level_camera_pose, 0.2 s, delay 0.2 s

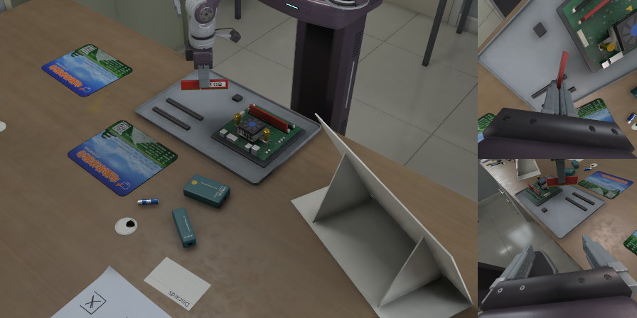R -138 845 1554, 21 59 -78, -96 -2 -28, 94. L -96 884 1227, -1 100 0, 6 0 -100, 5. Base. Camera 1002, 0 69 72, 100 0 0
R466711638521559422404498472094 L476721557499600500506500400005 B500500500

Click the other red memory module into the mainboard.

R466711638521559422404498473094 L490721554500600500565500424000
